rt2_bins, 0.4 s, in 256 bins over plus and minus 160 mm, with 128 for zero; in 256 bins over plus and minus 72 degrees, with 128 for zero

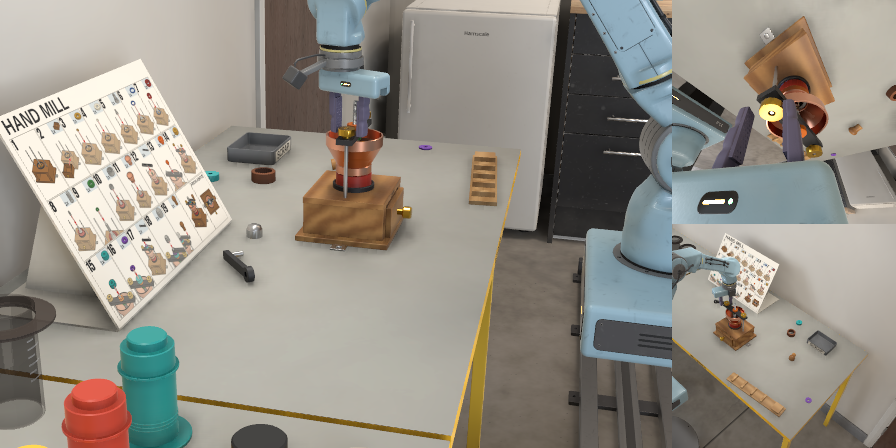R 572 52 948, 0 0 -100, 94 -34 0, 35. Base. Camera 230 1432 1312, 23 -91 -35, -97 -25 2

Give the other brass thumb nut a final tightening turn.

0 131 126 139 128 128 128 76 128 128 128
